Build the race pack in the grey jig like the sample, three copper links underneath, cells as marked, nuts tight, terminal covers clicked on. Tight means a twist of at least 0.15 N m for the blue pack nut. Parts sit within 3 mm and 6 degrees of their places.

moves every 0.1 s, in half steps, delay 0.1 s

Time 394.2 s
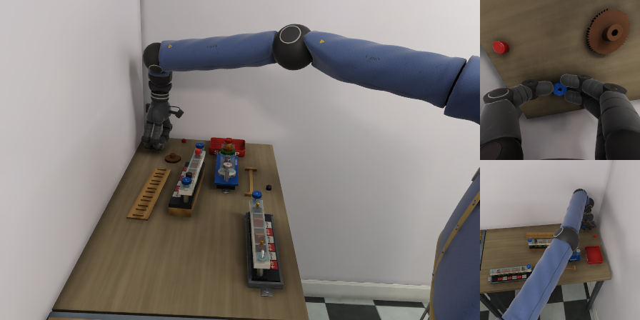C526 R438650570495600501471500404014t500478659i515509660m485519660e541544517

Rt500508497i500497498m500494498
Rt500508496i500496498m500493497
Ri500495498m500492496
Rt500507497m500491496
hold
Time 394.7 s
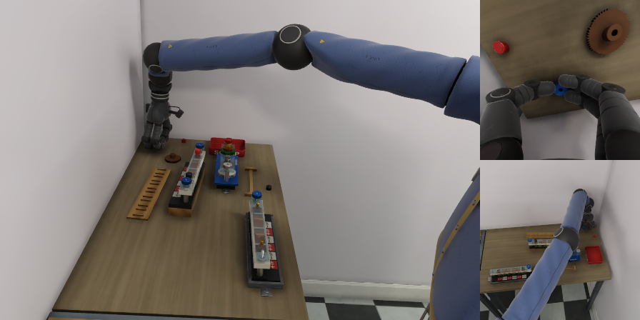C526 R438650570495600501471500404009t500481658i515506658m485518661e541544517

Ri500499500
Rt500506497m500493497
Rt500502499m500497499
Rt500499500i500501500m500501500
Rt500497500i500502500m500502500
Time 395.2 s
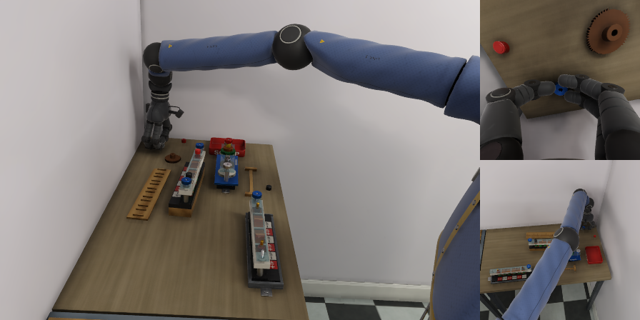C526 R438649570495600501471500404010t500480659i515506658m485519661e541544517

Rt500496500i500504500m500504500
Rt500496500i500505500m500505500
Rt500494499i500516501m500507499
Rt500496500m500503500
Rt500498500i500512502m500501500
